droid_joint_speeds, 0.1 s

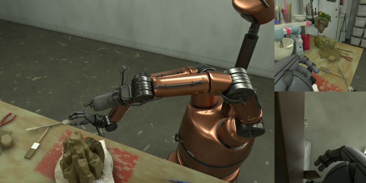R joints 3 80 -19 66 -3 -94 -1, 731 -224 901, 100 -7 1, 0 3 100, 29, tips 13 19 104, 20 61 105, 5 60 105, -8 34 55. L joints -25 30 -9 72 11 29 33, 623 -28 1178, 15 -75 -65, -98 -20 1, 26, tips 14 -13 90, 13 -66 91, 5 -37 62, -8 -34 55. Torso joints 23. Camera 709 615 1790, -27 -69 -67, -93 37 -1

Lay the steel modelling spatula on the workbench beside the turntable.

[0.01, 0.04, 0.00, -0.09, 0.00, 0.05, 0.00, 0.63, 0.000, 0.000, 0.000, 0.000, 0.000, 0.000, 0.000, 0.000, 0.000, 0.000, 0.000, 0.000, 0.00, 0.00, 0.00, 0.00, 0.00, 0.00, 0.00, 0.68, 0.000, 0.000, 0.000, 0.000, 0.000, 0.000, 0.000, 0.000, 0.000, 0.000, 0.000, 0.000, 0.000]
